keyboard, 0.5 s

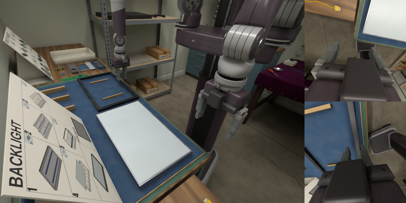R -166 418 850, -2 100 0, 81 1 59, 32. L 195 294 328, 1 100 -1, -59 2 81, 94. Base. Camera 1306, 3 57 82, 100 -5 0

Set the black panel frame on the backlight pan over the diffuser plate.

R> d1 f1 w9 l1
